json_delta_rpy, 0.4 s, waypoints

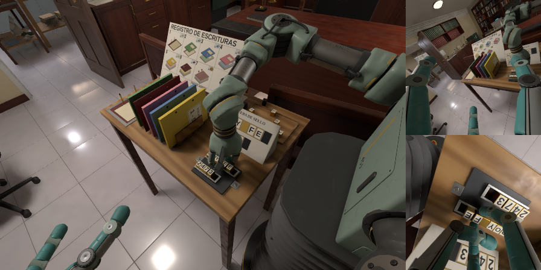R 396 42 885, -5 0 -100, 99 -13 -5, 31, tips 0 29 102, 18 10 147, -18 11 147. L 433 390 1175, 54 -84 -7, -84 -54 -3, 142, tips 0 82 147, 71 -41 147, -71 -41 147. Camera 211 345 1411, 46 -51 -73, -80 -60 -8

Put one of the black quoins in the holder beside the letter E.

{"right": {"position": {"x": -0.1, "y": -0.3, "z": 0.0}, "grip": 0.25, "thumb": {"thumb_x": 0.0, "thumb_y": -0.1, "thumb_z": 0.1}, "index": {"index_x": 2.5, "index_y": 1.5, "index_z": 0.5}, "middle": {"middle_x": -3.4, "middle_y": 2.0, "middle_z": 0.5}}, "left": {"position": {"x": 0.0, "y": -0.1, "z": 0.0}}}
